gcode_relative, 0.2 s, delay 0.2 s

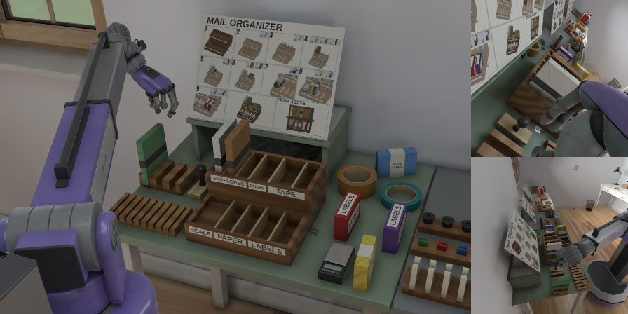R 734 215 1022, 1 0 -100, -5 -100 0, 28, tips 15 26 122, 24 69 123, 7 69 123, -9 31 78, -18 33 70. Base. Camera -531 -626 1822, 75 38 -54, 41 -91 -7

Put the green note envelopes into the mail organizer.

G91 G1 X0.9 Y17.3 Z-20.0 A0.0 B0.0 C0.0 S28.0
